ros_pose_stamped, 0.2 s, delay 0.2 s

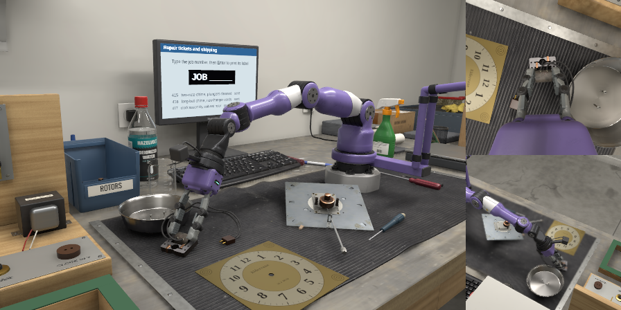R 580 53 33, 53 19 -82, 38 -92 3, 30. Camera 901 605 315, -60 -77 -22, -79 61 1
pose: {position: {x: 0.5795, y: 0.0530, z: 0.0328}, orientation: {x: -0.936, y: -0.189, z: -0.293, w: 0.043}}
gripper: {position: 0.0300}

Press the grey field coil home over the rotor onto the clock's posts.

pose: {position: {x: 0.5258, y: 0.0451, z: 0.0371}, orientation: {x: -0.936, y: -0.190, z: -0.292, w: 0.042}}
gripper: {position: 0.0223}
